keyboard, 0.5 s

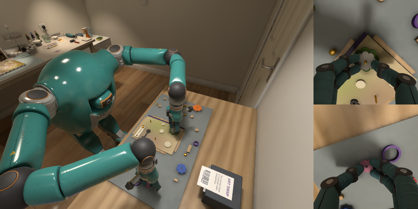R -47 613 225, 1 100 -1, -74 1 67, 10, tips 0 -12 146, 12 15 147, -12 16 147. L 71 603 482, 0 100 0, 18 0 -98, 20, tips 0 19 145, 12 -19 147, -12 -17 146. Base. Camera 641, -2 67 74, 100 3 0

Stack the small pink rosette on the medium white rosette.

R> x10 thumb 0 3 -2 index 0 -4 0 middle 0 -5 -2 L> f1 z16 thumb 0 10 1 index 0 -7 1 middle 0 -9 1
